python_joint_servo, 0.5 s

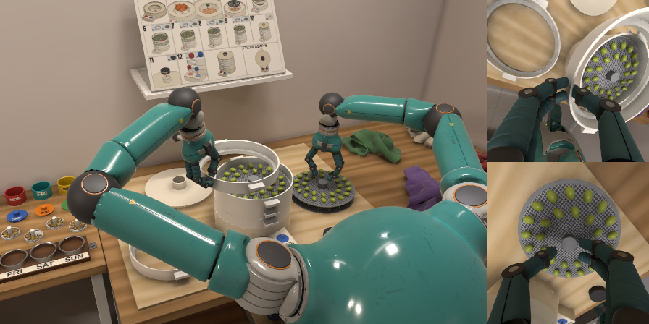R joints 108 60 -84 82 -79 85 0, 572 -215 88, 1 0 -100, -71 -70 0, 33, tips 0 -25 146, 12 25 147, -12 24 146. L joints 115 81 -71 108 -66 84 -9, 470 196 232, 12 -25 -96, 42 -86 27, 0, tips 0 8 144, 12 -6 146, -12 -6 145. Torso joints 438. Base. Camera -452 499 874, 78 -34 -52, -39 -92 1
right.servo_j([1.888, 1.054, -1.460, 1.430, -1.386, 1.484, -0.008])
right.gripper.move(0.033)
right.move_thumb(0.000, -0.025, 0.146)
right.move_index(0.012, 0.025, 0.147)
right.move_middle(-0.012, 0.024, 0.146)
left.servo_j([2.013, 1.422, -1.241, 1.884, -1.145, 1.473, -0.153])
left.gripper.move(0.000)
left.move_thumb(0.000, 0.008, 0.144)
left.move_index(0.012, -0.006, 0.146)
left.move_middle(-0.012, -0.006, 0.145)
torso.move(0.438)
base.move(0.000, 0.000, 0.000)

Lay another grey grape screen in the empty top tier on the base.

right.servo_j([1.888, 1.055, -1.459, 1.430, -1.386, 1.483, -0.007])
right.gripper.move(0.032)
right.move_thumb(0.000, -0.025, 0.145)
left.servo_j([2.002, 1.283, -1.248, 1.873, -1.206, 1.419, -0.063])
left.move_thumb(0.000, -0.024, 0.121)
left.move_index(0.012, 0.020, 0.130)
left.move_middle(-0.012, 0.018, 0.131)
